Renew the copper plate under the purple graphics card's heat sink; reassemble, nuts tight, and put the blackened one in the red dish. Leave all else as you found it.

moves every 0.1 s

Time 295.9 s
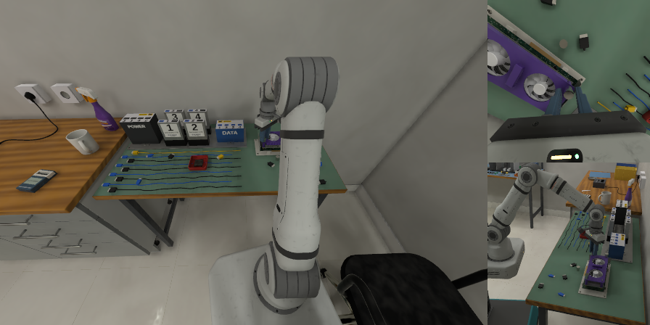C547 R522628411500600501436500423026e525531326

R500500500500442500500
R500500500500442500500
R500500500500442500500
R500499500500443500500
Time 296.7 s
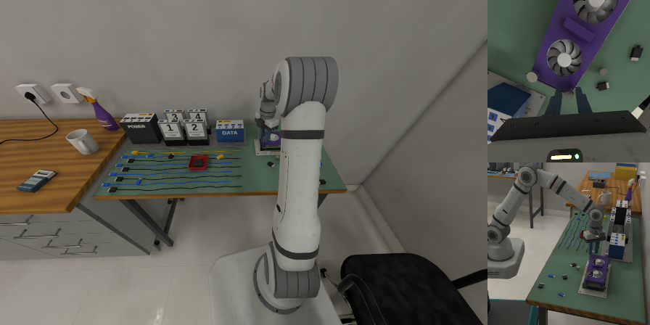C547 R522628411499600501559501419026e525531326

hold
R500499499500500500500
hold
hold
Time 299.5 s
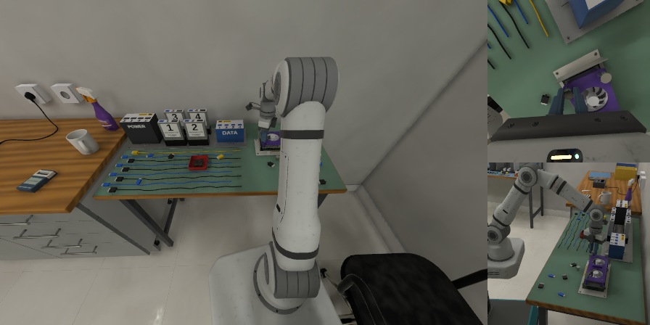C547 R523628411500600500543500590017e525531326

R500500500501557500500
R500500500500556500500
R500500500500552500500
R500500500501544500500
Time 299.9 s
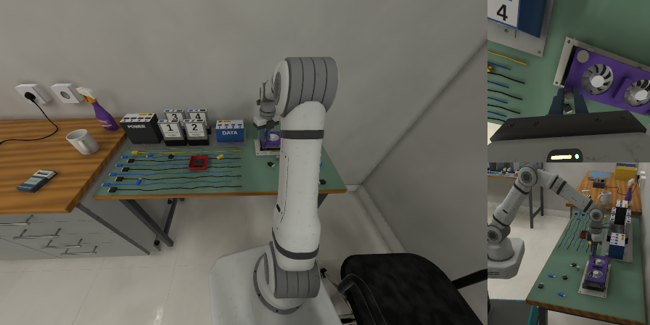C547 R523628411500600500594500535017e525531326

R500500500501526500500
R500500500500510500500
hold
hold
R500500500500499500510
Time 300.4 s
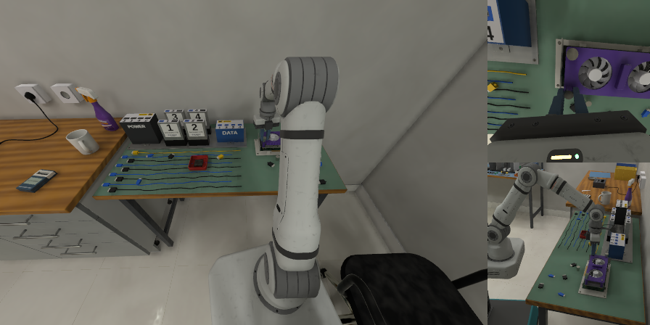C547 R523628411500600501598500520017e525531326

R500500500500495500509
R500500500500481500500
R500500500500466500500
R500500500500454500500
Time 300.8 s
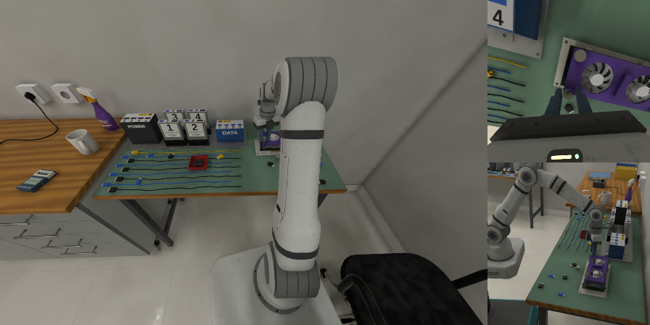C547 R523628411500600501590500544026e525531326

R500500500500447500500
R500499500500444500500
R500499500500443500500
R500499500500443500500
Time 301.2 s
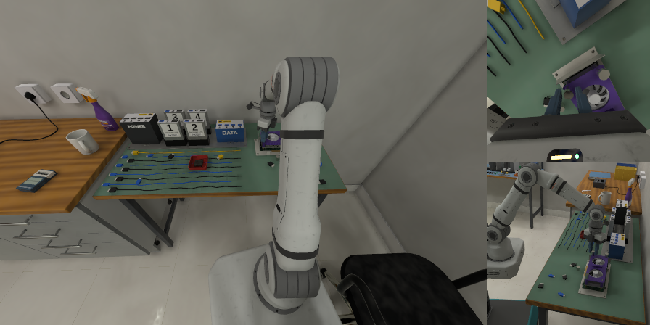C547 R522628411500600501533499594026e525531326

R500500500500442500500
R500500500500442500500
R500500500500443500500
R500500500500443500500
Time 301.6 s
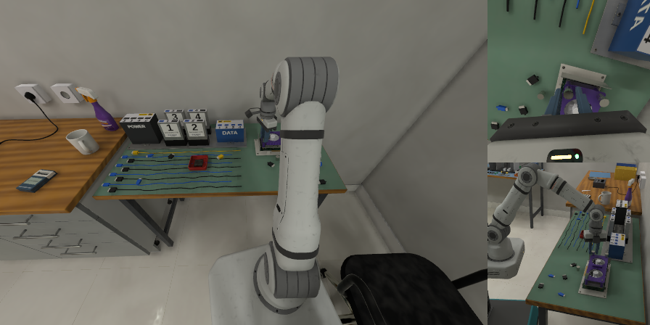C547 R522628411500600501454499589026e525531326

R500500500500443500500
R501500499500443499500
R501500499500442499500
R500499500500442500500
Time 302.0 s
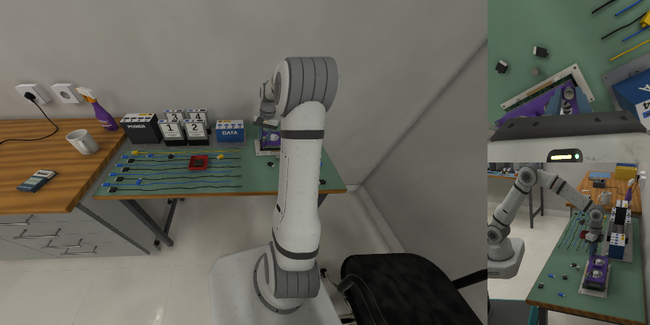C547 R523628411500600501404500527026e525531326

R499499500500443500500
R500500500500443500500
R500500500500443500500
R500500500500443500500
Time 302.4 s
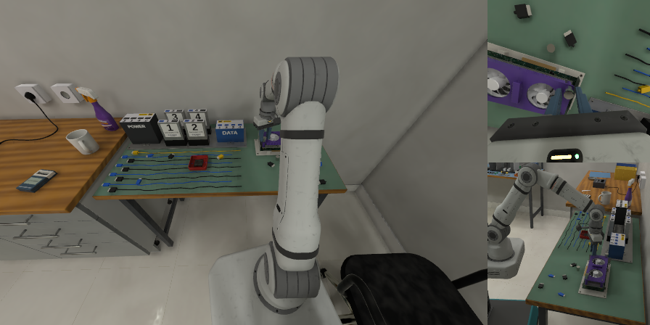C547 R523628411500600501414500449026e525531326

R500500500500442500500
R500500500500442500500
R500500500501443500500
R500500500501443499500
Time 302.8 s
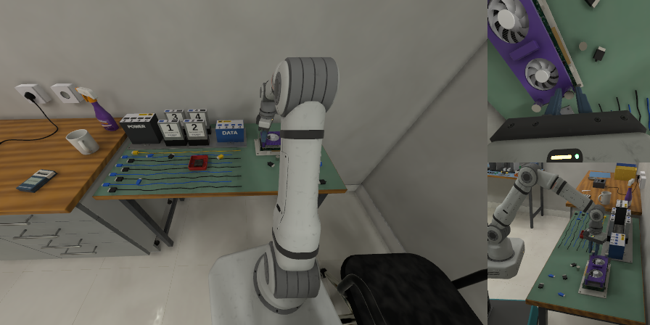C547 R522628411499600501479500402026e525531326

R500499499500443499500
R500499500500443499500
R500500500500443500500
R500500500500442500500
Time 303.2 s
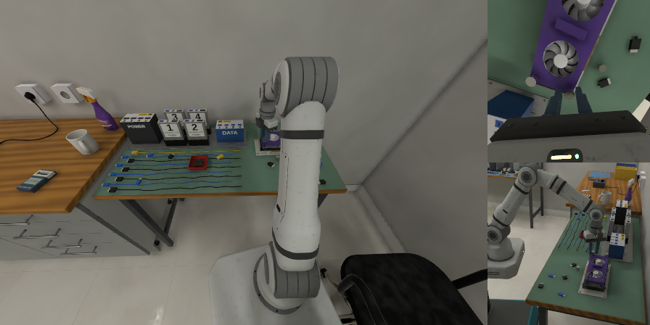C547 R522628411500600501556501417026e525531326

R500500500500443500500
R500500500500449500500
R500499500500458500500
R500499500500474500500
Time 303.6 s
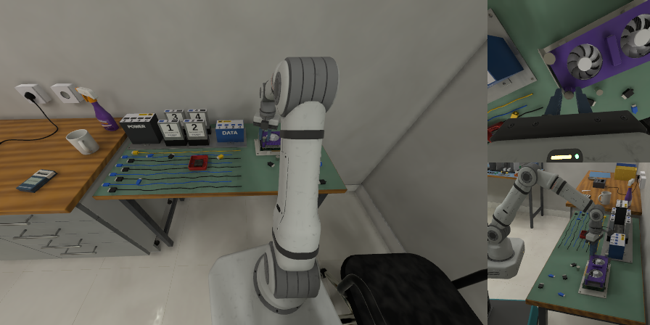C547 R522628411500600501597500475026e525531326

R500500500
hold
hold
R500500500500501500474
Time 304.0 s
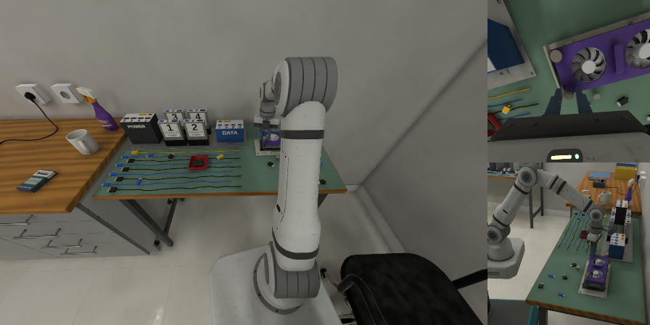C547 R522628411500600501599500484026e525531326

R500500500500505500500
R500499499500518500500
R500499499500533500500
R500499499500547500500
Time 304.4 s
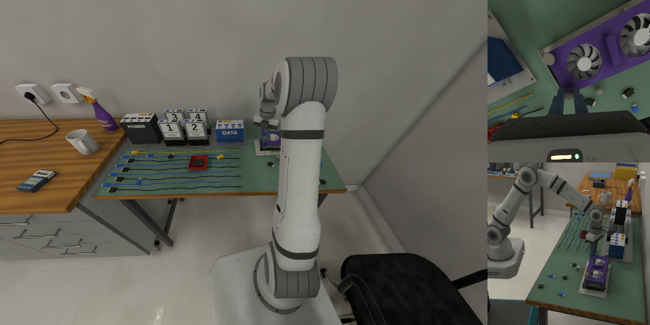C547 R523628411500600501592500461017e525531326

R500499499500554500500
R500499500500557500500
R500499500500558500500
R500499500500558500500
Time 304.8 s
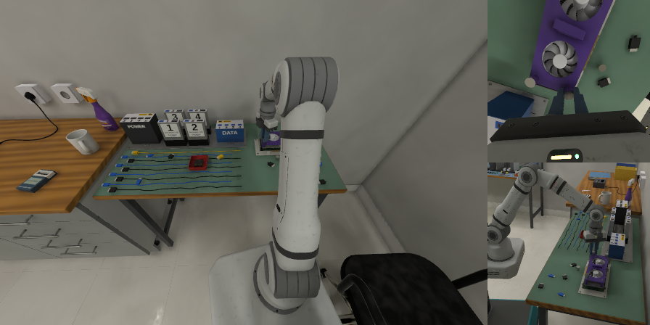C547 R523628411500600501537500407017e525531326

R500499500500558501500
R500499500500558501500
R500499500500558500500
R500499500500557500500
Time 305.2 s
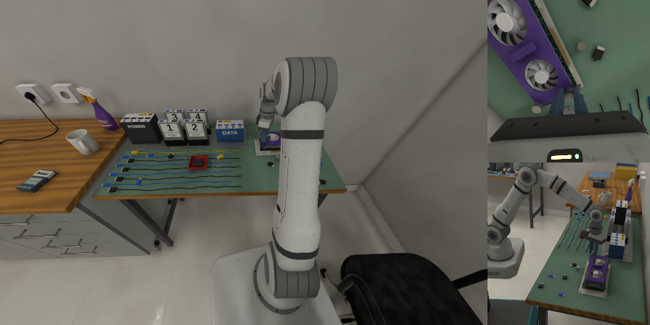C547 R523628411500600500457500410017e525531326

R500499500500557500500
R500499500500558500500
R500499500500558500500
R500499500500558500500
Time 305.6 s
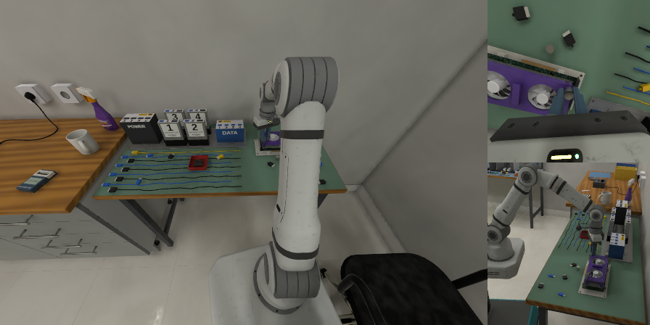C547 R523628411500600500405500470017e525531326

R500499501500558500500
R500499501500558500500
R500499501500557500500
R500499501501557500500
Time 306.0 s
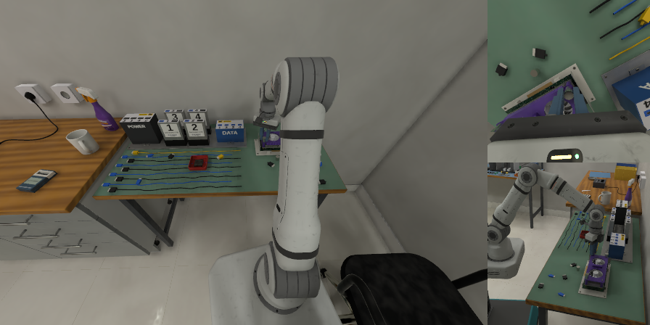C547 R522628411500600500413500549017e525531326

R500499500501558500500
R501499500500558500500
R501499500500558501500
R501499500501558501500
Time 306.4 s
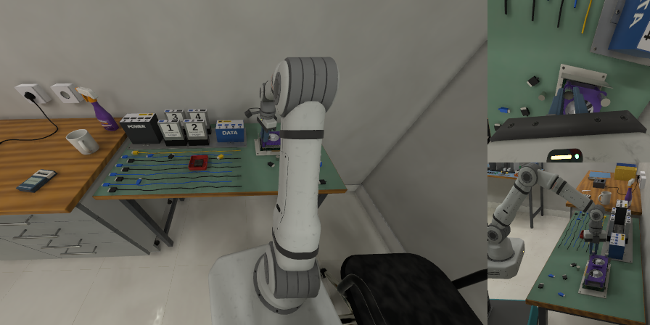C547 R523628411500600500476500597017e526531326

R501499500501557500500
R500499500500552500500
R499499500500544500500
R500499500500527500500
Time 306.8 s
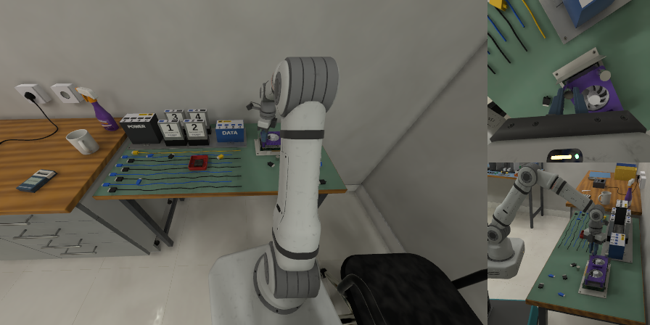C547 R523628411500600501546500589017e525531326

R500499500500511500500
R500499500500503500500
hold
hold
